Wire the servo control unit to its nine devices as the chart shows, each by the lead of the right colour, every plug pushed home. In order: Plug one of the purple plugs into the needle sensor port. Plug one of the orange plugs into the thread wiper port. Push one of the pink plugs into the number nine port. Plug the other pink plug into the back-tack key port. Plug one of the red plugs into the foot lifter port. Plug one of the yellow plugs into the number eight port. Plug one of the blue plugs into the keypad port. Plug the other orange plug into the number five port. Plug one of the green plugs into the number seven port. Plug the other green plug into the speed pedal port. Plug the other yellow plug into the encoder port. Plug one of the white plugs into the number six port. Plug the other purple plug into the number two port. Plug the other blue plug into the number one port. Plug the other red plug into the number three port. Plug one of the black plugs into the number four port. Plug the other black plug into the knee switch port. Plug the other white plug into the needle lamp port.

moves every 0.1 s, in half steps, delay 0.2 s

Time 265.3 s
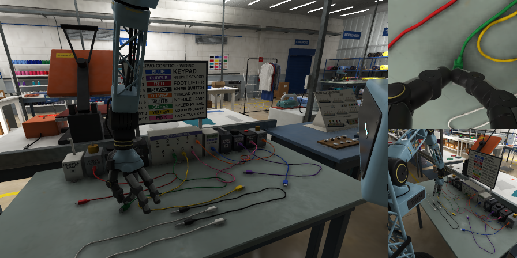C517 R442602383494599485594501465000t500487675i530610668m500507677r470610668e487432354

R507502495t500502499
R507502495t500502499m500501500
R508504497m500500499
R508504497m500500499
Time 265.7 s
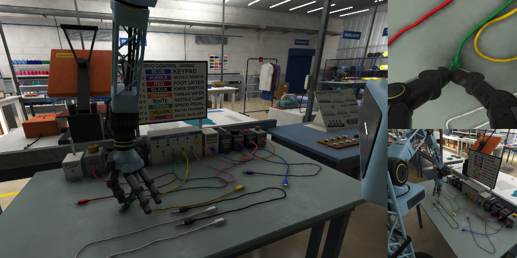C517 R443602383495599486594500465000t500487675i530610668m500507677r470610668e487432353

R508502497t500501499m500500501
R506502497m500500501
hold
hold
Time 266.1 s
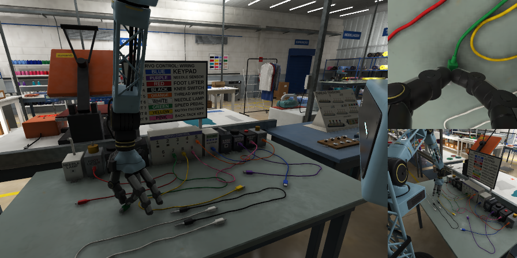C517 R444602382495599486594500465000t500487675i530610668m500507676r470610668e487431353

hold
hold
R504502498
R507502495
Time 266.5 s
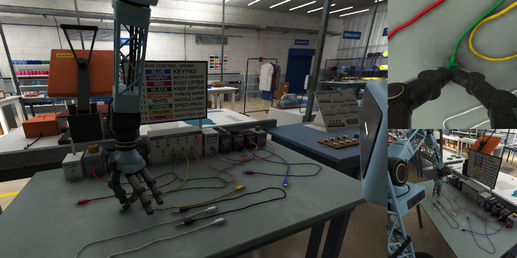C517 R444602382495599486594500465000t500487675i530610668m500507676r470610668e487431353

R509502495
R509502495m500499500
R508502497498500500500t500504499i500502499m500495498r500502499
R508500497t500506498i500501500m500493497r500501500
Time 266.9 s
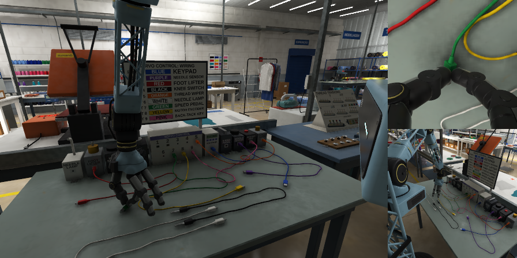C517 R446603381495599486594500465000t500487675i530610668m500508677r470610668e487431353

R508502497t500498501i500515489m500501501r500514489
R507502495t500501501r500513490
R507502495m500502502
R507502495t500501499i500503497m500497498r500503497
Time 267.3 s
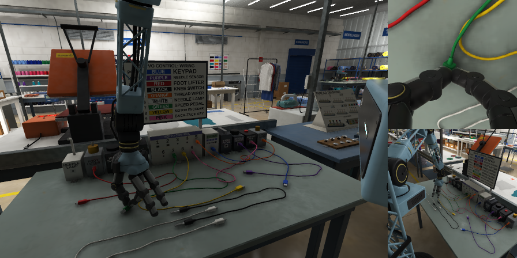C517 R447603380495599485594500465000t500487675i530618662m500507677r470617663e488430354

Rt500503498i500498502m500492496r500496503
Rt500505498i500495504m500491496r500493506
Rt500506498i500493506m500491496
Ri500494505m500490496r500493505
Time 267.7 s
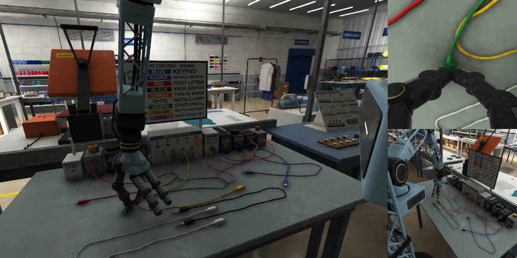C517 R448603380494599486594500465000t500488674i530622659m500507677r470620660e488430355

Ri500493505m500489496r500492506
Rt500500501i500492506m500498499r500492505
Rt500499500i500494504m500498499r500492505
R502500500i500496503r500496503
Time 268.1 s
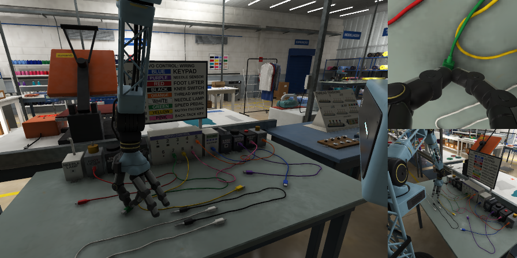C517 R448603380495599485594500465000t500488674i530615665m500507677r470613666e488430355

R502498500t500505498i500499500m500491496r500500501
R502496500t500510496i500497501m500484492r500498501
R500494500t500505498i500492505m500492497r500492504
Rt500499500i500492505m500499500r500495503
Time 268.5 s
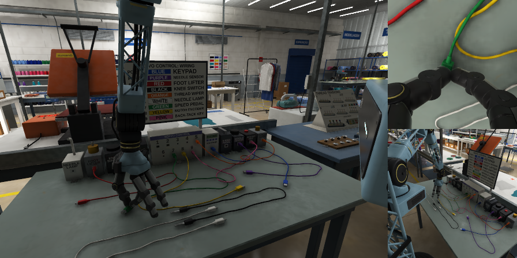C517 R449602380495599485594500465000t500488675i530609669m500506677r470608670e488429354

R500498500i500495503m500499500r500497501
Ri500501499m500499500r500503498
Ri500505497m500499499r500505497
Ri500506496r500506497
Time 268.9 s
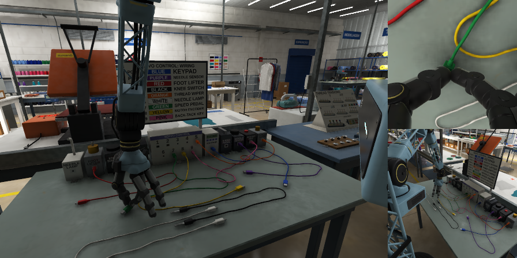C517 R449602380495599485594500465000t500486675i530603673m500507677r470602672e489429354

Rt500506497i500505497m500491495r500505497
Rt500512495i500499500m500483491r500499501
Rt500510496i500492505m500486493r500492505
Rt500504499m500494498
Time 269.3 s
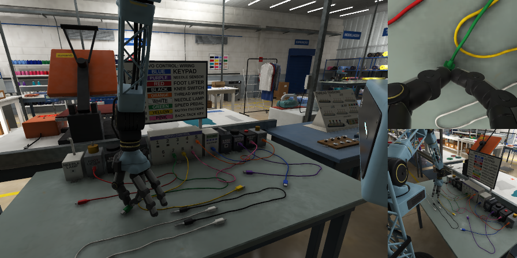C517 R449602380495599485594500465000t500487674i530608669m500506676r470609669e489429354

R500498500i500493504r500496502
R500496500t500504499i500501499m500493498r500501499
R500492500t500506498i500504497m500491496r500503498
R500490500t500507498i500505497m500490496r500503498
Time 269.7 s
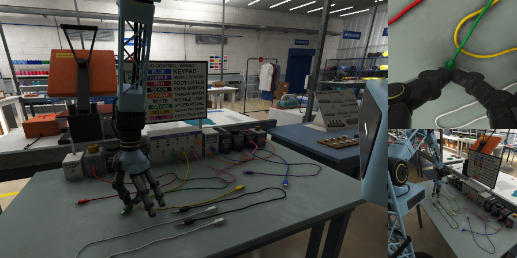C517 R449602380495599485594500465000t500487675i530600674m500506677r470601674e489429354

R500492500t500508497m500488494
Rt500509497i500501500m500487494
Ri500499501m500486493r500499500
Rt500508497i500500501m500488494r500501500
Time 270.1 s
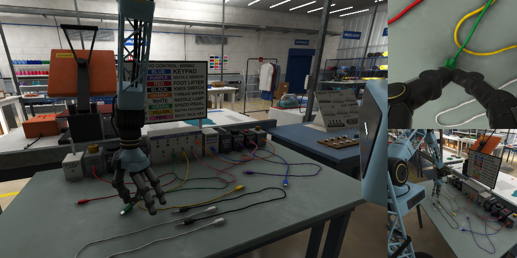C517 R449600380495599485594500465000t500488675i530604672m500506677r470604672e489428354

Rt500499499i500508495m500499498r500508495
Rt500490500i500515489m500512500r500517488
Rt500486500i500518486m500517501r500516489
Rt500488501r500513490
Rt500493501
Ri500503498
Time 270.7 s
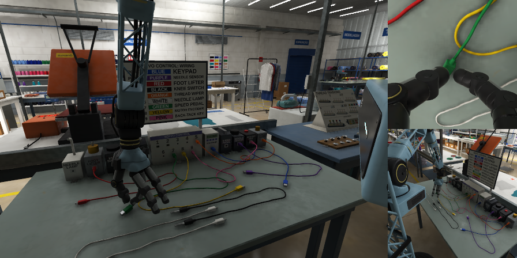C517 R449600380495599485594500465016t500479675i530620661m500518677r470620661e489428354

hold
Rt500501500m500499500
Rm500499500
hold
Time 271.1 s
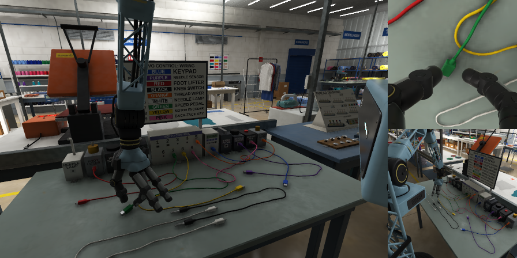C517 R449600380495599485594500465025t500475676i530625656m500523678r470624657e489428354

hold
R500502498502506500500
R498506496504514498500
R497508494508522497500
R498510496510526497500
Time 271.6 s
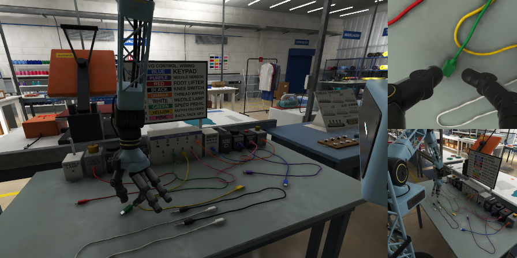C517 R448601380495599487592500461023t500476676i530625657m500522678r470624657e488428352

R498512496509526495500
R498514498507522495500
R498516496504514498500
R500518498
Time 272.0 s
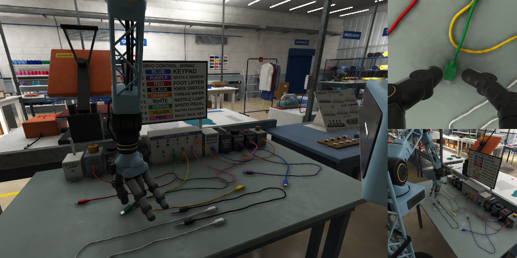C517 R448603379496600493585500447023t500476676i530625657m500522678r470624657e485429345

hold
hold
R500500500
hold
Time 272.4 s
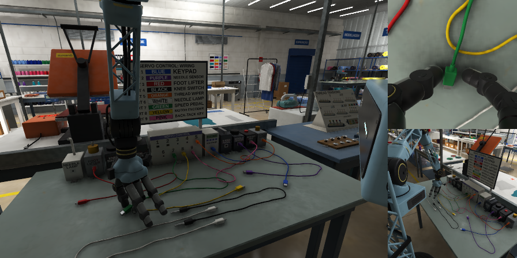C517 R448606379496600494582500443023t500476676i530625657m500522678r470624657e483432343

hold
hold
R500500500
R500502500
hold
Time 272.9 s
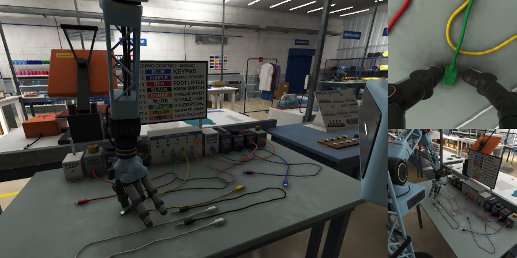C517 R448606379496600494582500443023t500476676i530625657m500522678r470624657e483432343

hold
Rt500499500
hold
Rt500501500m500499500
Rt500504500m500495500
hold
Rt500504500m500495500
Rt500504500m500495500
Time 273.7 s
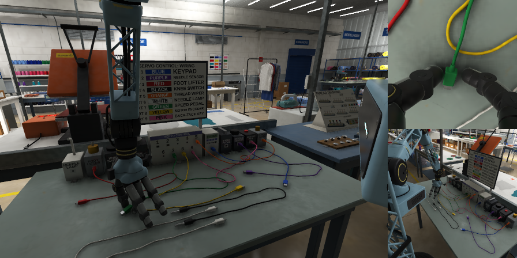C517 R448606379496600494582500443021t500476676i530625657m500521678r470624657e483432343

Rt500504500m500495500
Rt500504498m500493497
Rt500514494i500496503m500477489r500495504
Rt500523488i500493506m500464479r500493506
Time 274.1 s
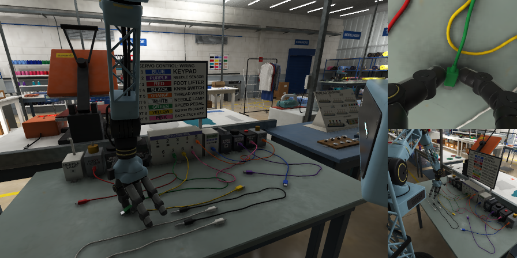C517 R448606379496600494582500443014t500480676i530625657m500517679r470624657e483432343

Rt500526487i500492506m500462477r500493506
Ri500492506m500462478r500492506
Ri500492506r500492506
Ri500492505r500492506
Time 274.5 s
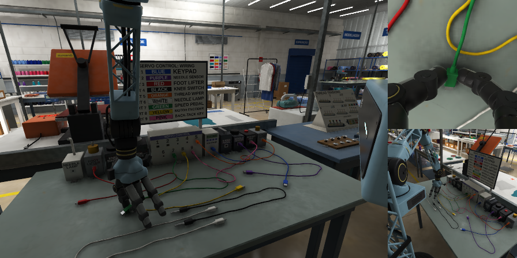C517 R448606379496600494582500443009t500482674i530617663m500515677r470618663e483432343

Ri500492505r500492505
Ri500492505r500492505
Ri500492505r500493504
Ri500492505r500493504
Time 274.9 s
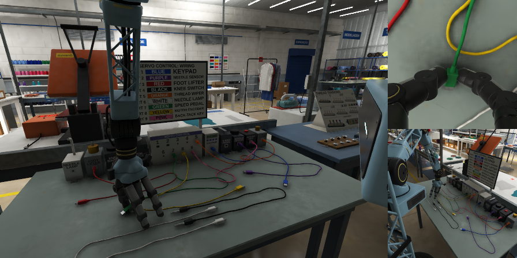C517 R448606379496600494582500443009t500482674i530609669m500515677r470609669e483432343

R500498500i500493504
R500486500
R502468502r500497501
R509446507500504500500
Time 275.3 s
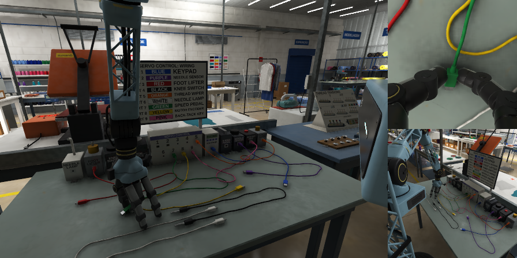C517 R448606379496600494582500443009t500482674i530600674m500515677r470601674e483432343

R520430516500510500500
R534420528498520500500i500499500r500497501e537430508
R549418540496528502500e547428520
R565432556496534502500e551436534
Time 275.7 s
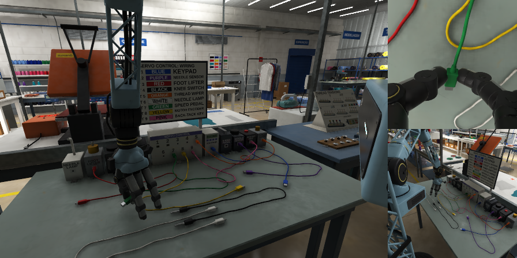C517 R450594381495600494579500439009t500482674i530598676m500515677r470597675e488420342

R578452565494538503500i500498501e550452546
R585474572494540503500e550470562
R590490576496542502500e551480570
R590498576497546504500e551486574
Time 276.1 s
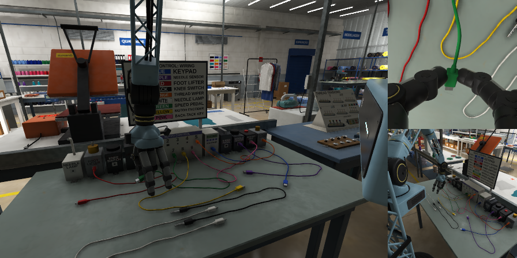C517 R464581393491599493561500421009t500482674i530596676m500515677r470595676e499409351

R590500574497548504500e554490576
R592502573497548504500e558492576
R592502573497548506500e561492573
R590500574499550506500e565494571
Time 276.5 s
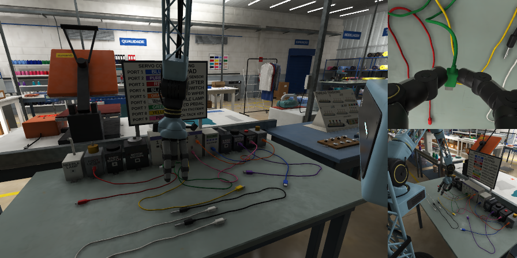C517 R482581408486599495532499405009t500482674i530595677m500515677r470595676e510407367

R590500574499552506500e569494568
R590500574499552506500
R590500574501552506500
R590500574501550506500
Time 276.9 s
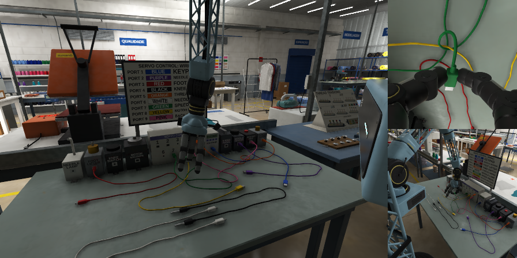C517 R499581422481598499500499400009t500482674i530595677m500515677r470595676e520406378

R590502574503550508500
R590502574503550508500
R590500574503548506500
R587500572503546506500
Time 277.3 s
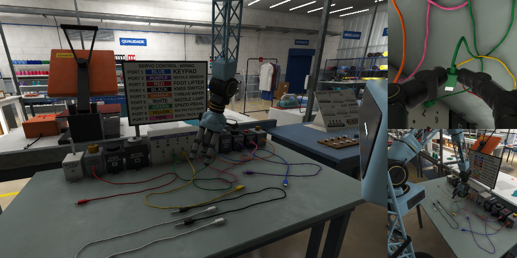C517 R517581437477597507464498407009t500482674i530595677m500515677r470595676e534406390

R587502572502546504500
R588506576504544503500
R580516577504540503500
R566534579504536503500
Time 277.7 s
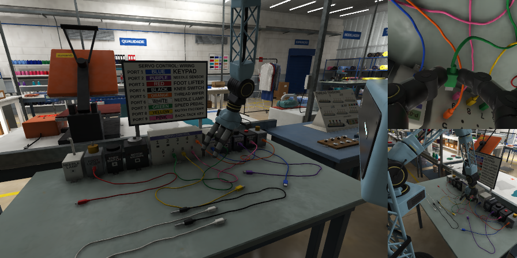C517 R536582452478596516435498424009t500482674i530595677m500515677r470595676e546407398

R550550578504534503500
R531560571504528501500
R516558563504520500500
R502542550502510500500
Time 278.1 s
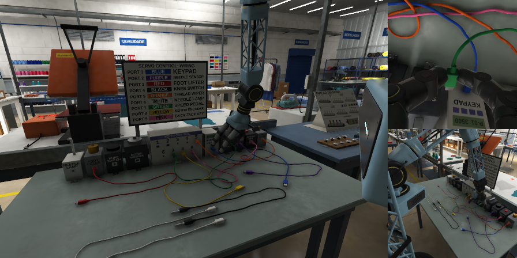C517 R550588469481595524417497445009t500482674i530595677m500515677r470595676e552416407

R494524537
R494510521
hold
hold
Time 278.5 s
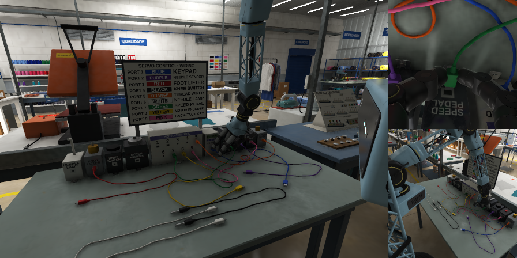C517 R552597480483595527412497453009t500482674i530595677m500515677r470595676e553426413

R498498502502500500500
hold
hold
hold
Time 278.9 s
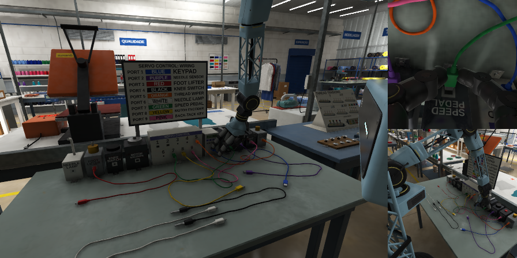C517 R552598481483595527412497453009t500482674i530595677m500515677r470595676e553427413

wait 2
Ri500509495r500508496
Ri500516491r500516491
Ri500516491r500516491
Ri500516490r500516490
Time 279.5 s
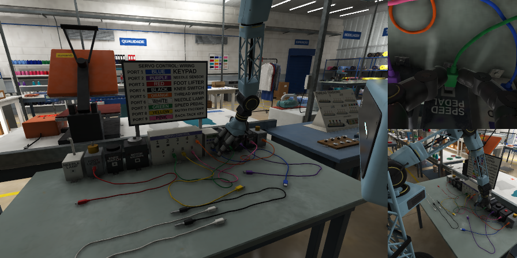C517 R551598481483595527412498453009t500482674i530599675m500515677r470599674e553427413

Ri500515489r500515489
Ri500514489r500513490
Rr500509492
hold
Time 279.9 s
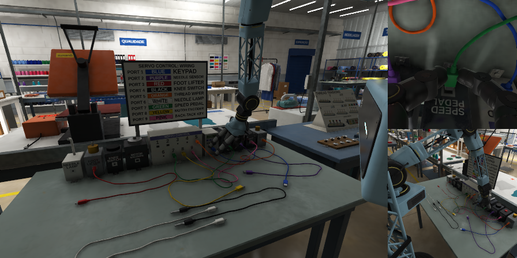C517 R551598481483595527412498453009t500482674i530617664m500515677r470617663e553427413

hold
R498500502
R495502509502500502500
R494502515
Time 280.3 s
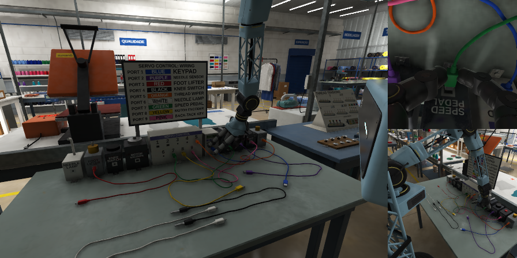C517 R551598481483595527412498453009t500482674i530626656m500515677r470622659e553427413

R494500517
R496498513500500502500
R497500506
hold
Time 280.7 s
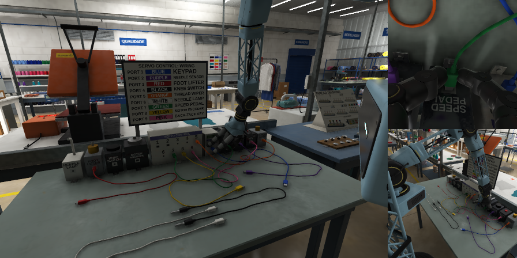C517 R550598483482594528412497453009t500483674i530626656m500515677r470621660e553428414

hold
hold
hold
hold
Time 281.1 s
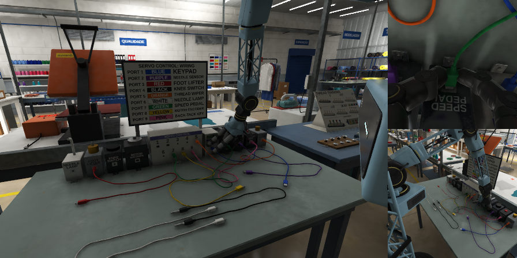C517 R550598484482594528412497453009t500482674i530626656m500515677r470621660e554428414

R499500506
R496500513500498500500
R494500517502496500500
R494500517502496500500
R494500517
R494500515500498500500
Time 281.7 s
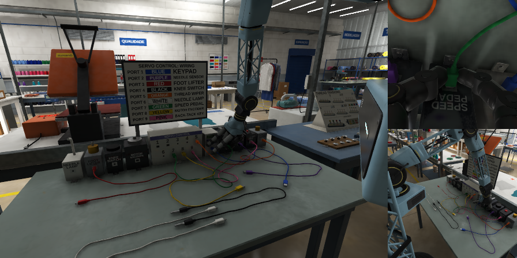C517 R550598485481594528412497452009t500483674i530626656m500515677r470621660e554429414

hold
hold
hold
R498496500t500513495m500479491r500503497
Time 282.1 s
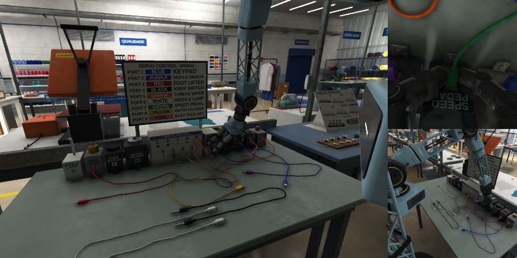C517 R549598486481594527413497450009t500483674i530626656m500515677r470621660e553430415

R503488490t500499500m500499500r500501500
R509474475500504500500m500501500
R515458458500510500500r500501499
R520446437498522498500t500500499m500500499r500500501
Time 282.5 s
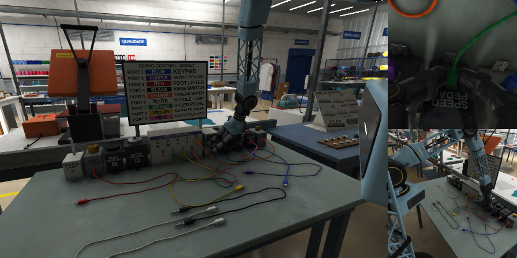C517 R549597485481594528413497451012t500481675i530626656m500516678r470621660e554427414

R522448421496538499500t500496500m500505500r500501499
R514458402494552497500t500495501i500499501r500502498
R500470387492562497500m500505501
R488484383490568497500r500505496
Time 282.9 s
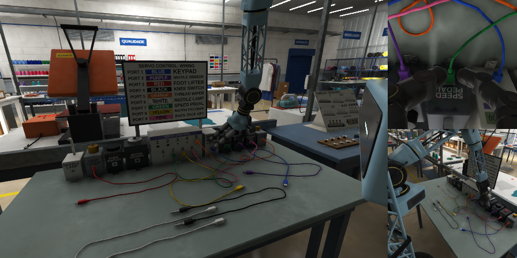C517 R553588474486594530406497465013t500481674i530626656m500517677r470621660e553416407

R478494386488570497500t500498501
R475500392488570499500r500504496
R473502393488568499500m500501500
R470502391490568501500
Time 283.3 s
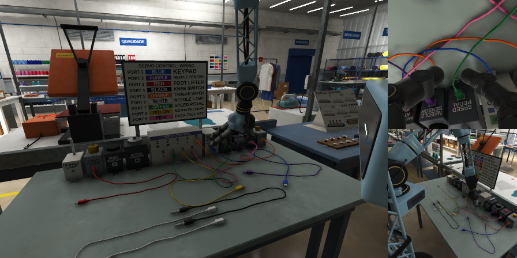C517 R551583448502597526402497518022t500477675i530625657m500522678r470623658e538406392

R470504389490568503500
R472510389490562503500
R475518394490554503500
R479532412492542503500
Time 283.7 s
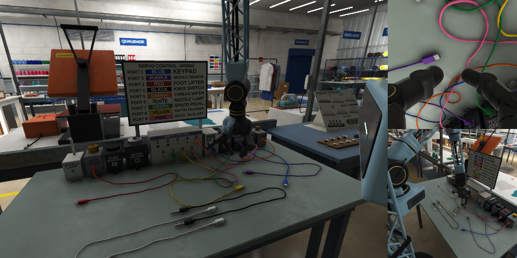C517 R547583428510598518418498558023t500476676i530625657m500522678r470624657e531403386

R486542433496528502500
R493542459
R497534476498504500500
R501520488
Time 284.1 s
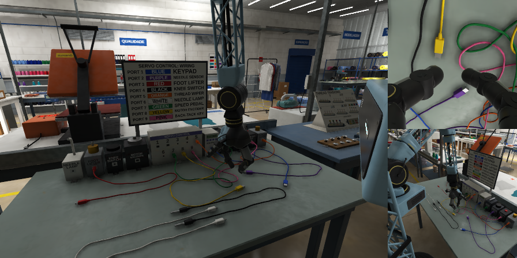C517 R543589410513599511440499580023t500476676i530625657m500523678r470625657e523407382

hold
hold
R500500500
R500502500
